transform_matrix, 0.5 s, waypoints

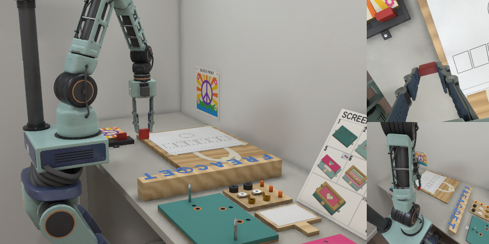R 330 212 101, 0 0 -100, 99 -12 0, 39. Base. Camera -308 -1561 586, 40 88 -24, 91 -42 -1
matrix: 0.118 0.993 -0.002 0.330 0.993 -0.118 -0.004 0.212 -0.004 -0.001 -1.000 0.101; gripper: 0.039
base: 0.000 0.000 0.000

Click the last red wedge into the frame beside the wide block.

matrix: 0.018 1.000 0.001 0.235 1.000 -0.018 0.001 0.329 0.001 0.000 -1.000 0.100; gripper: 0.029
